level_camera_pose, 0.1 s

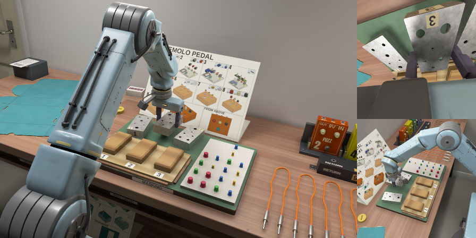R -31 504 932, -1 100 1, 91 1 -42, 59. Base. Camera 1441, 3 47 88, 100 -6 0
R492626483499600501591501458059 B500500500

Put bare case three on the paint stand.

R493622480499600501580501440050
